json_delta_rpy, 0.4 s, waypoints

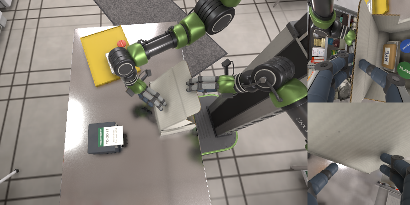R 417 6 101, -56 59 -58, -40 42 82, 76, tips 0 -47 145, 12 47 147, -12 46 146. L 293 10 231, 86 -30 -42, -45 -1 -90, 0, tips 0 7 143, 12 -8 146, -12 -5 146. Base. Camera 472 235 764, -7 -34 -94, -98 18 1

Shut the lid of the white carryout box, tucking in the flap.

{"right": {"position": {"x": -1.1, "y": 0.1, "z": -0.6}, "rotation": {"roll": -0.5, "pitch": 0.0, "yaw": -0.5}, "thumb": {"thumb_x": 0.0, "thumb_y": -0.3, "thumb_z": -0.2}, "index": {"index_x": 0.0, "index_y": -0.4, "index_z": 0.0}, "middle": {"middle_x": 0.0, "middle_y": 0.3, "middle_z": 0.0}}, "left": {"position": {"x": -9.6, "y": 0.0, "z": -11.6}, "rotation": {"roll": 0.6, "pitch": -18.1, "yaw": -0.4}, "thumb": {"thumb_x": 0.0, "thumb_y": -22.9, "thumb_z": -13.0}, "index": {"index_x": 0.0, "index_y": 20.1, "index_z": -10.8}, "middle": {"middle_x": 0.0, "middle_y": 18.0, "middle_z": -9.7}}}
